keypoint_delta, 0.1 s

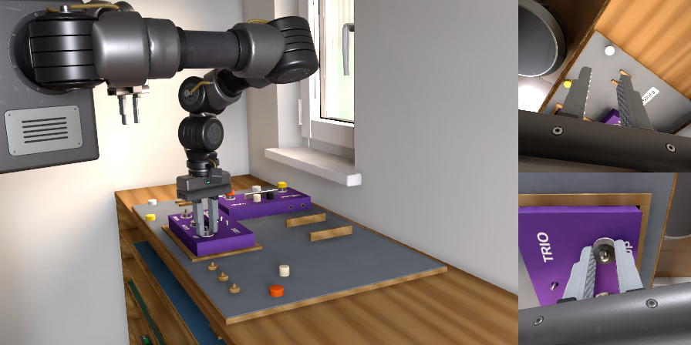R -128 356 1123, 0 100 0, -80 0 -60, 22. L -375 157 1547, 0 100 0, 69 0 73, 30. Base. Camera 420, -1 21 98, 100 4 0

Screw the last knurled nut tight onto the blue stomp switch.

R500500500484501486517501515 L500500500 B500500500
